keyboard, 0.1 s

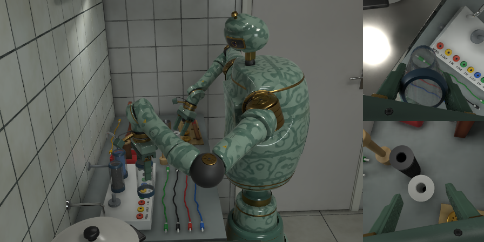R -35 786 1685, -43 88 -20, -44 -1 90, 70. L -139 627 1034, -1 100 1, -42 -1 91, 57. Base. Camera 896, -1 40 92, 100 3 0

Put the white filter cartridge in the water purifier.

R> a6 f10 s4 L> x10
